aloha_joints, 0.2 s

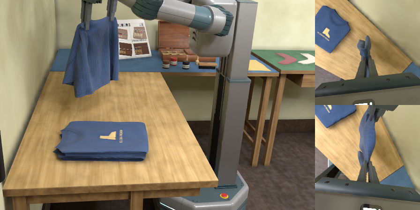R joints 117 3 -90 84 109 -99 34, 567 70 433, 13 -10 -99, 72 -68 16, 7. L joints 103 32 -78 83 97 -103 -81, 684 191 409, 10 -8 -99, 72 -68 13, 8. Torso joints 739. Base. Camera 638 1882 710, -16 -91 -37, -99 16 5
[1.802, 0.564, -1.360, 1.446, 1.691, -1.797, -1.409, 0.06, 2.050, 0.059, -1.573, 1.470, 1.900, -1.722, 0.596, 0.05, 0.739, 0.000, 0.000, 0.000]

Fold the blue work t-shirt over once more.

[1.839, 0.596, -1.416, 1.482, 1.744, -1.816, -1.532, 0.05, 2.056, 0.016, -1.552, 1.474, 1.970, -1.694, 0.787, 0.04, 0.738, 0.000, 0.000, 0.000]
